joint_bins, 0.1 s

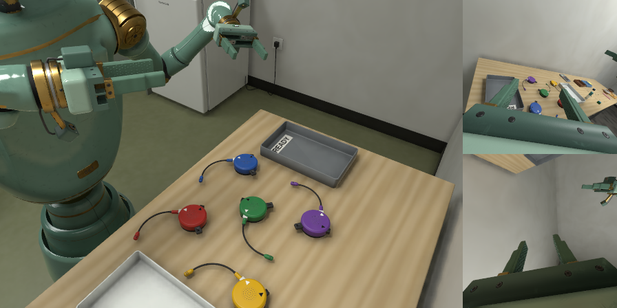R joints 125 48 -96 134 34 -26 -96, 448 15 397, 46 88 -9, -89 45 -12, 52. L joints -14 31 67 130 -95 86 -50, 356 424 250, 84 -52 -14, -48 -85 21, 82. Torso joints 269. Camera 817 -285 638, -44 61 -66, 81 59 0

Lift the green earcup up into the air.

137 127 116 122 124 144 111 46 131 141 112 129 117 123 144 190 128
